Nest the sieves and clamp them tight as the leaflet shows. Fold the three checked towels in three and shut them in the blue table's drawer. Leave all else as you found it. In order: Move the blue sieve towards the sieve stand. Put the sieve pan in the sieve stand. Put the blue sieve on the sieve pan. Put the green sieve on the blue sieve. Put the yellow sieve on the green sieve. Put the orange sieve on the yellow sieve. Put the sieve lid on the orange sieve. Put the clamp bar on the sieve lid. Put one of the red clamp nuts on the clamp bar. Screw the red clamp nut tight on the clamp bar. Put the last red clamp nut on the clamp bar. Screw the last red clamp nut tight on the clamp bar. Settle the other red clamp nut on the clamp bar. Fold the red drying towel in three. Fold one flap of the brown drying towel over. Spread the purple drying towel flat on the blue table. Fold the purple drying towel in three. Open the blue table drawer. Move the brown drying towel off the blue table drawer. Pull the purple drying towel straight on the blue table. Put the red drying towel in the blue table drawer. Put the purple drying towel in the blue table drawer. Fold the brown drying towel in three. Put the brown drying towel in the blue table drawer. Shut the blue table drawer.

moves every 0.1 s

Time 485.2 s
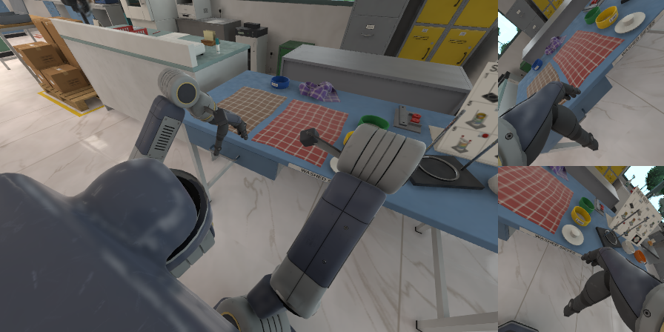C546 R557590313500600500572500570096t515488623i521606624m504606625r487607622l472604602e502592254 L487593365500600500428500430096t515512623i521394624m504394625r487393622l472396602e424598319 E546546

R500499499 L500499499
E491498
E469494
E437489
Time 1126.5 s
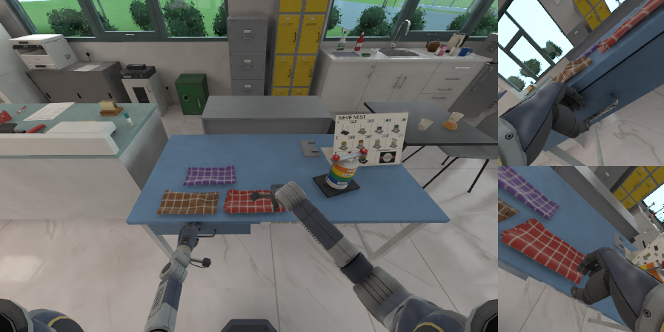C544 R527660359500600500500500600033t515523624i521571625m504571625r488572621l473573610e577626274 L441706348500588547500547412028t515475624i521432625m504432625r488431622l472428609e453637234 E500544

L500515501
L500516501t500499500m500499500r500501500l501501500
L500514502t500495499i500503499m500503499
L500512502t501489498i500505499m500504499r500502500l500503500
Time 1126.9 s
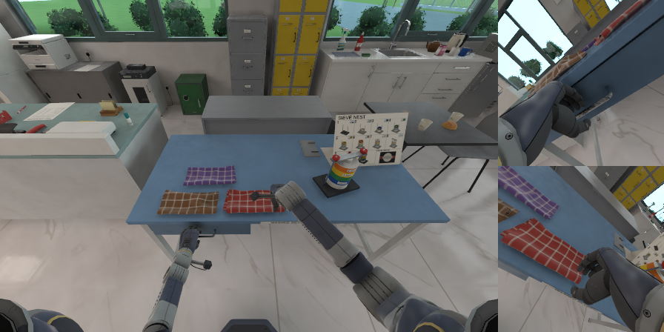C544 R527660359500600500500500600033t515523624i521571625m504571625r488572621l473573610e577626274 L441712348500588548500548412026t515473624i521433625m504431625r488432622l473429609e450637238 E500544

L500508501t501483495i500509498m500506498r500502500
L500504499t502482494i500509498m500506498
L500501499t499509503i500497502m500499501
Li500493502
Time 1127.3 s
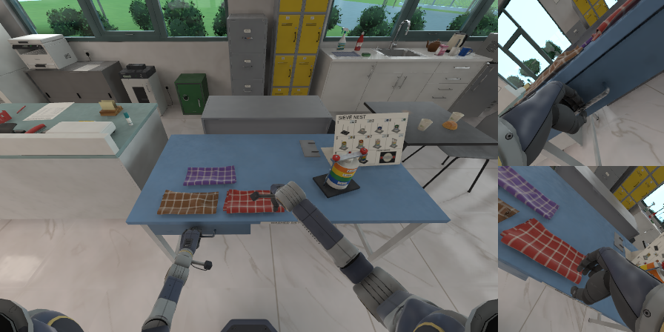C544 R527660359500600500500500600033t515523624i521571625m504571625r488572621l473573610e578626274 L441715348500588547500547412005t516459621i521440624m504437624r488434622l472432609e448637239 E500544

Lt499515504
Lt500503501i500501500m500501500r500502500l500502500
Lt500499500i500502500m500502500
Lt500495500i500504500m500504500r500504500l500504500
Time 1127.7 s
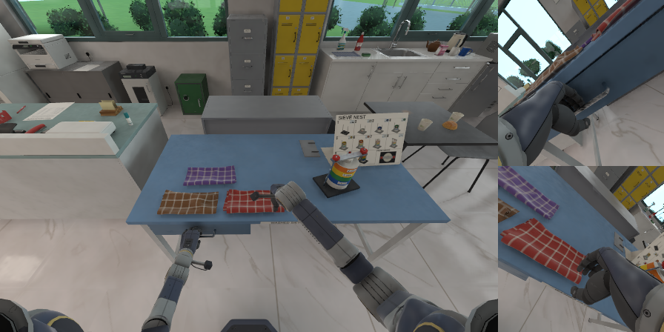C544 R527660359500600500500500600033t515523624i521571625m504571625r488572621l473573610e578626274 L441715348500588547500547412020t515471625i521436625m504436625r488435622l472433609e448637239 E500544

L500499500t500493498i500502499m500501499
Lt500499500i500501500m500501500r500501500
Lt500496499i500502500m500501500r500501500
Lt501490497i500505499m500504499
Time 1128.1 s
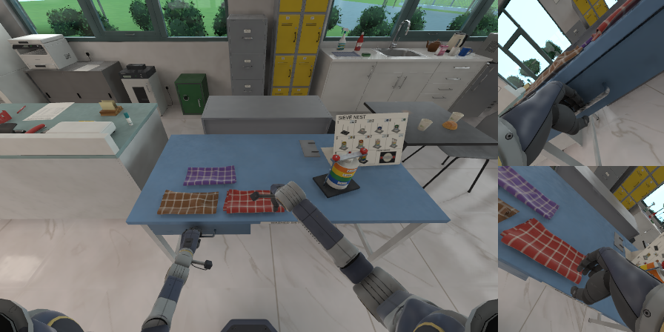C544 R527660359500600500500500600033t515523624i521571625m504571625r488572621l473573610e578626274 L441715348500588547500547412014t515467624i521438625m504438625r488438622l472436609e448637240 E500544

Lt500501500i501500500m500501500
Lt500499500i500501500r500502500l500503500
Lt499506502i500498501m500499501r500501500l500502500
Lt500498500i500501500m500501500r500502500
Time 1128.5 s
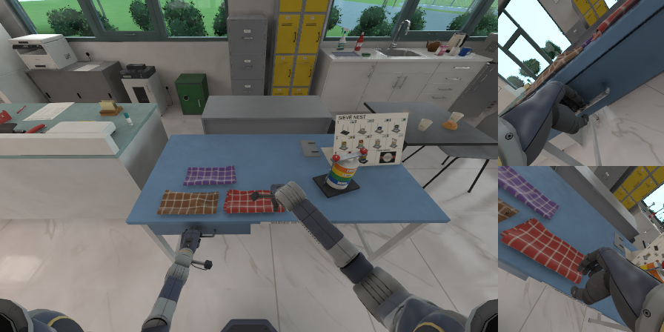C544 R527660359500600500500500600033t515523624i521571625m504571625r488572621l473573610e578626274 L441715348500588547500547412011t515465624i521440625m504439625r488439622l472438609e448637239 E500544

Lt501488496i500507498m500504499
Lt502479492i499512496m500507498
Lt500505502i500498501m500500501
Lt500506502i500499500m500499500r500505500l501505500
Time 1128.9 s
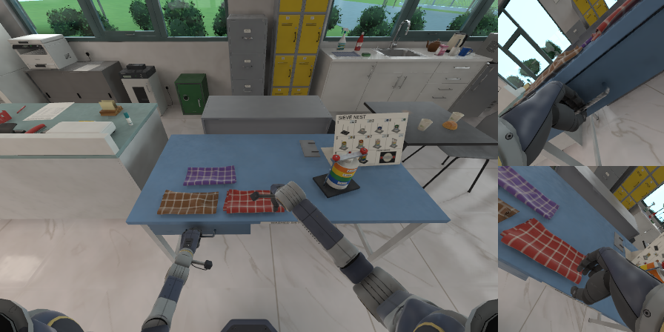C544 R527660359500600500500500600033t515523624i521571625m504571625r488572621l473573610e578626274 L441715348500588547500547412001t516459622i521443625m504443625r488441622l472438609e448637239 E500544

L500498500t501495498i500504498m500500499l501502500
Lt502479491i499512496m500506497r500501500l501503499
Lr500502500l501503499
Lt502485493
